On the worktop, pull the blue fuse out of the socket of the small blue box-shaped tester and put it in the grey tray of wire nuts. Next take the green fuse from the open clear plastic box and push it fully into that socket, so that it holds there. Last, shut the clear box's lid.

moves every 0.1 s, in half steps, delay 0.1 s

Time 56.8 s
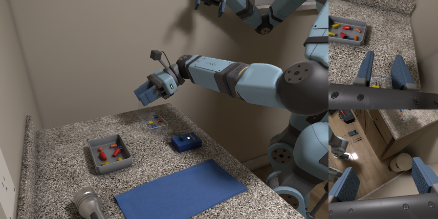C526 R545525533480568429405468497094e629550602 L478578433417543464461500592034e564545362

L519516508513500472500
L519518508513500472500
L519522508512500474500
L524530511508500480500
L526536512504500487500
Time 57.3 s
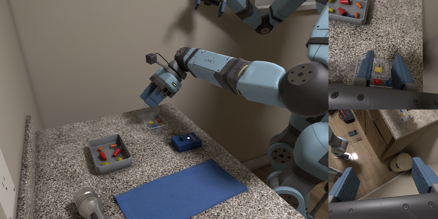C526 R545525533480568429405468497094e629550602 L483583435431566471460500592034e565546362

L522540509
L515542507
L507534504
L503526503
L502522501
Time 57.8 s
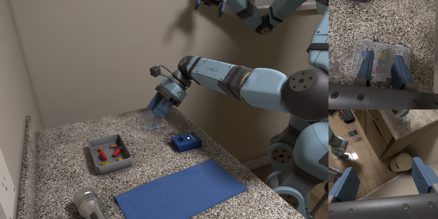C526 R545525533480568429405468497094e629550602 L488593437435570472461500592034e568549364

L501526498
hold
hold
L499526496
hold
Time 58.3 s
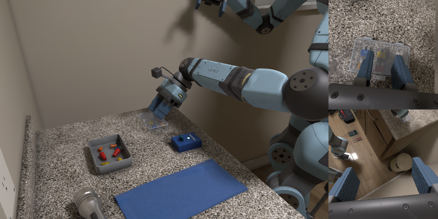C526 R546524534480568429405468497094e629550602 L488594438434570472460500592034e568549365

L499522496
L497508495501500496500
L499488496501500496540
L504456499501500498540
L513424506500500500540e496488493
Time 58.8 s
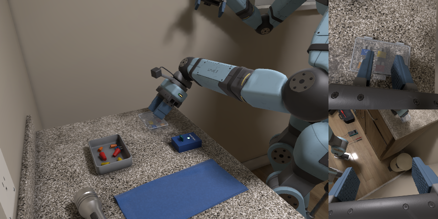C526 R545525534480568429405468497094e629550602 L489593437435571472461500592034e568549364

L533416514499500502540
L549424523500500500526
L553434525
L550442522
L539456516
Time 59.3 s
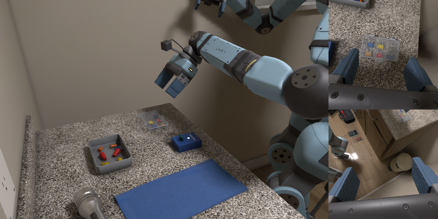C526 R545525534480568429405468497094e629550602 L498573442435571472461500592080e567547362

L526470512
L512486508
hold
hold
hold
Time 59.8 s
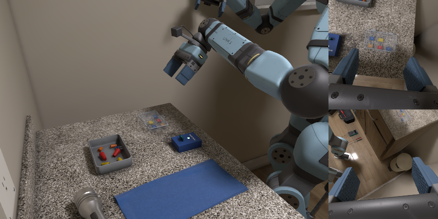C526 R545525534480568429405468497094e629550602 L504566444435571472461500592080e566547363

hold
hold
hold
hold
hold
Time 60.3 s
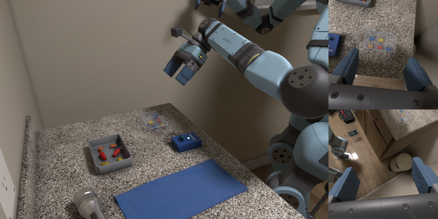C526 R545525534480568429405468497094e629550602 L504566444435571472461500592080e566547363

hold
hold
hold
hold
hold
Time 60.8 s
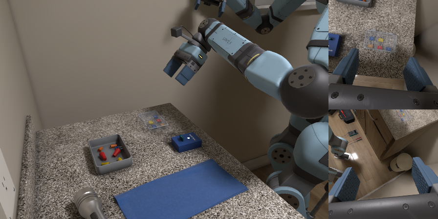C526 R545525533480568429405468497094e629550602 L504566444435571472461500592080e566547363

done
